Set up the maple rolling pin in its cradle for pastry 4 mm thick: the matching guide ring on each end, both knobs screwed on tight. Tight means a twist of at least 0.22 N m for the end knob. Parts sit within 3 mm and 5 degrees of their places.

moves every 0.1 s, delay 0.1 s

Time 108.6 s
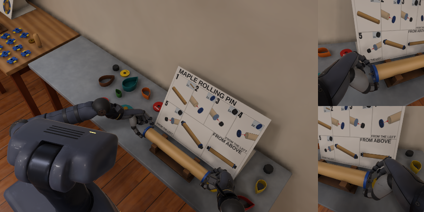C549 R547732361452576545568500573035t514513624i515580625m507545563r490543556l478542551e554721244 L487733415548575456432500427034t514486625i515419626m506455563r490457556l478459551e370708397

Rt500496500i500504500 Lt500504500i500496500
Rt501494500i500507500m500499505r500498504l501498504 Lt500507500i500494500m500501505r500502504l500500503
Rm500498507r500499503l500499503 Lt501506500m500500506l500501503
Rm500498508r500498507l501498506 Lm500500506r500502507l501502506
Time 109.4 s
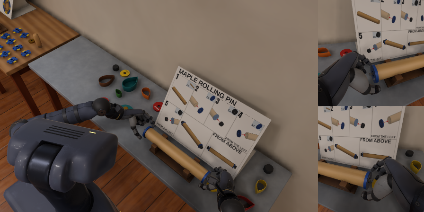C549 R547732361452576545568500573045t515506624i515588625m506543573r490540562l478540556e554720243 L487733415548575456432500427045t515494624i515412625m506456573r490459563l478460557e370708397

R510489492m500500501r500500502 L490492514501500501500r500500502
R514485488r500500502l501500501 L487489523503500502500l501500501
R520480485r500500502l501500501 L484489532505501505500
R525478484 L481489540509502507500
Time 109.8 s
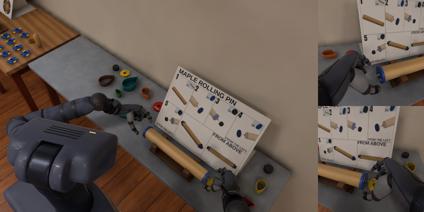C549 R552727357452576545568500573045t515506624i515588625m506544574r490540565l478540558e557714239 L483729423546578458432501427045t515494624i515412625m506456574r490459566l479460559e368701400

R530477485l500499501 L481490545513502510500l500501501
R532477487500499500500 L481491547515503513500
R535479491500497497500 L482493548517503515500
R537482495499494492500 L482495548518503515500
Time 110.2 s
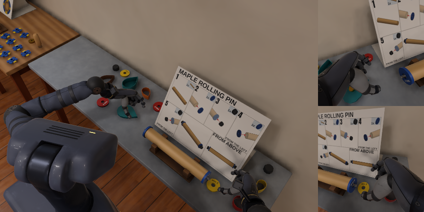C549 R565717350452576544567499574045t515506624i515588625m506544574r490540566l478539559e563704234 L474726443531591473429503430045t515494624i515412625m506456574r490459566l479461560e370694406

R538485500498489485500 L483497548518503515500
R537488504498485480500 L483498548518503515500
R537493510498482477500 L483499548518503514500
R536498514498481474500 L484499548518503514500
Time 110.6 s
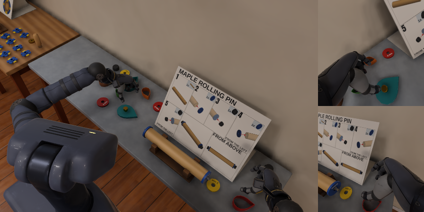C549 R582712351464587534551487585045t515506624i515588625m506544574r490540566l478539559e568700242 L465725465509600498424505435045t515494624i515412625m506456574r490459566l479461560e375692411

R534503518498480473500 L484501548518502515500
R532507520498480473500 L484502548518502515500
R530511523498481473500 L484503548518503514500
R528514524498481473500 L484505548518503514500
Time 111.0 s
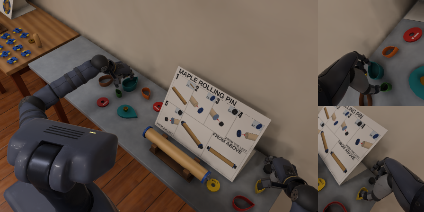C549 R598714358492597525516477596045t515506624i515588625m506544574r490540566l478539559e572701256 L457725487487596523421504439045t515494624i515412625m506456574r490459566l479461560e382693415

R525517525498480473500 L484507548518503515500
R522520525498480473500 L485508548518503515500
R519523524498481473500 L486509547517503513500
R516525522498481473500 L486511543516503512500
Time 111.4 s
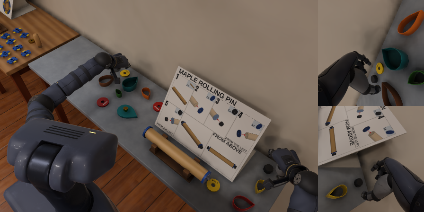C549 R609722369523594524478481596045t515506624i515588625m506544574r490540566l478539559e573701268 L449727509469582547417501444045t515494624i515412625m506456574r490459566l479461560e390695417

R511525518498482475500 L487513535512502509500
R506523512498484478500 L490513527508502506500
R502518505499488484500 L494511517505501503500
R499511501500492490500 L497508509
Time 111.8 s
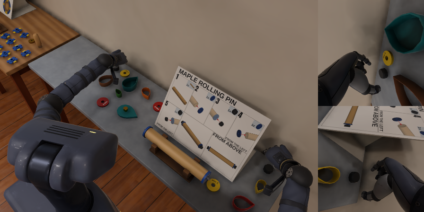C549 R615732376547583530451497587045t515506624i515588625m506544574r490540566l478539559e571704273 L444732524461570560416499446045t515494624i515412625m506456574r490459566l479461560e396696419

R499505500 L499505503
hold
R500500500500500500500
hold
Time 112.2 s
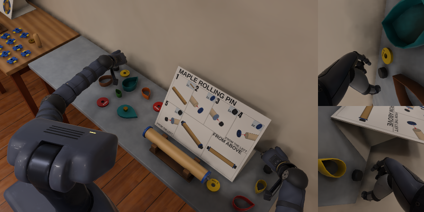C549 R614734377551580533446500584045t515506624i515588625m506544574r490540566l478539559e571704272 L444734526461569561416500446045t515494624i515412625m506456574r490459566l479461560e397697419

Rt500505500i500496500 Lt500497500i500504500
Ri500495500 Lt500496500
Rt500505500 Li500504500
Rt500500501i501500500 Lt500496500i500505500
Rt501505500i501495500m500500499r500500499
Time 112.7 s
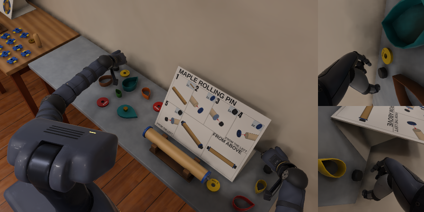C549 R614734377551580533446500584038t515510624i515583625m506544574r490540566l478539559e571704272 L443734526461569561416500446040t515491624i515416625m506456574r490459566l479461560e397697419

Rt500502500i500497500m501500500r501500500 Lt500496500
Ri500497500r500500499 Li500503500l500500499
Rt500507499i500492499m500500498r500500498l501501498 Lt501493499i501508499m500500498r500500498l500499498
R499501500t500501500i500501500m500500501r500500501l501500500 L500501500t501500500i500501500m500500501r500501500l501500500
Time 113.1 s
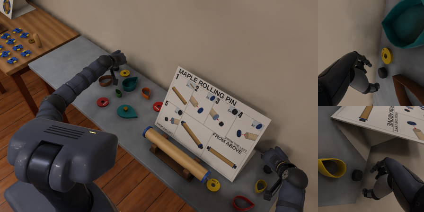C549 R614734377551580533446500584034t515513624i515580625m507544574r490540565l478539559e571704272 L443734526461569561416500446033t515487624i515421625m506456574r490459566l478461559e397697419

R496508499i500502500m500500501r500500501 L499508503t500501500i500497500m500500501
R493516498l500500501 L498516506500501500500r500500501l500500501
R493519498t500498500 L498519507
R494518497 L498518506
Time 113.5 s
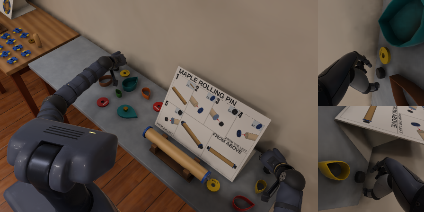C549 R612738376551580532446500584033t515514624i515580625m507544574r490540566l479539559e570707271 L443738527462569561415500447034t515487624i515420625m506456574r490460566l479461559e400698419

R496512498 L498513504
R498507498 L498507502
hold
R499501500
